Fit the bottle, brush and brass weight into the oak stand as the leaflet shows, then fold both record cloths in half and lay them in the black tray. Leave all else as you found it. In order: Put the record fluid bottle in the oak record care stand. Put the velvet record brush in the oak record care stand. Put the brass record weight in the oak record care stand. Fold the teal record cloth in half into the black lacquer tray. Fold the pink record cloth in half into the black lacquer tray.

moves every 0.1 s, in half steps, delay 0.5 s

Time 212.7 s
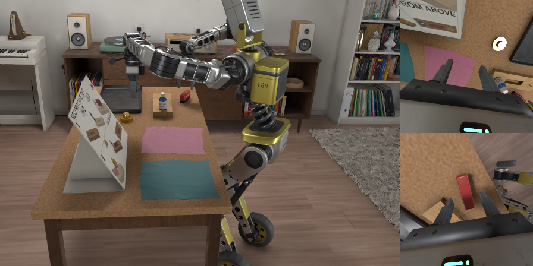C525 R488656730500600500596500472061e546583769 L437629620501600501490499599062e474580558

R499552499
R499546499
R499528499
hold
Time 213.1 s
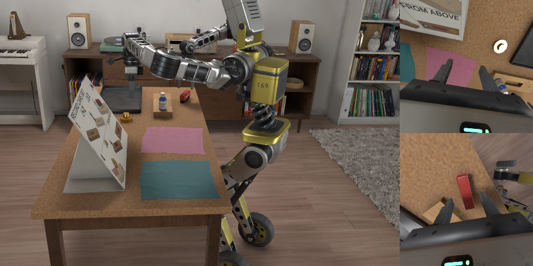C525 R488656730500600500596500472061e546583769 L436629619500600500489500599062e474580557

hold
R500498500500500500460
R500498500500500500460
R500500500500500500460
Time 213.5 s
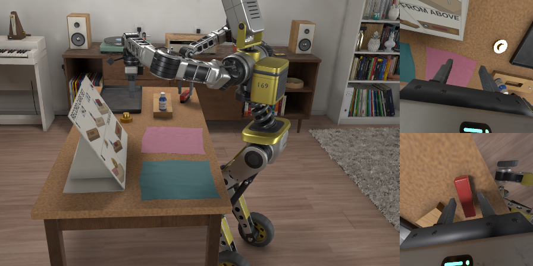C525 R487665729500600500596500472050e544588769 L436629619500600500489500599062e474580558

R500500500500500500490
R500496500500500500490
R499480499500500500490
R494462492500498500500
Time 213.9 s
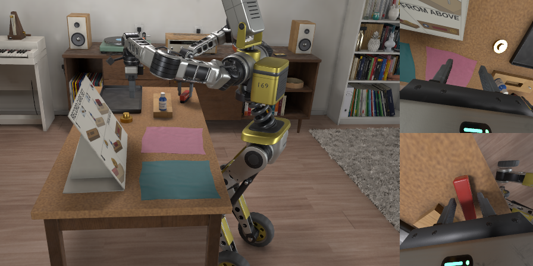C525 R487666729500600500596500472048e543588769 L436629619500600500489500599062e474580558

R476452473500490500500
R457452452501482499500
R442462436501476499500
R436474428500474500500e428488442
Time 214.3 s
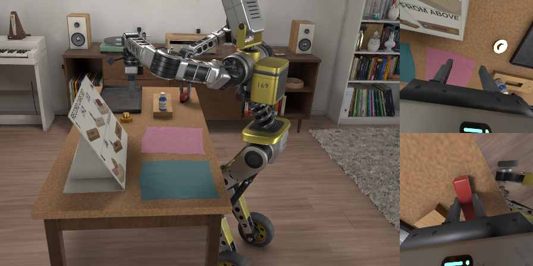C525 R487666729500600500596500472027e543588769 L436629619500600500489500599062e474580558

R435482423499472501500e428496436
R433484422499472501500e434500433
R436490425500474500500e438504429
R441494432500476500500
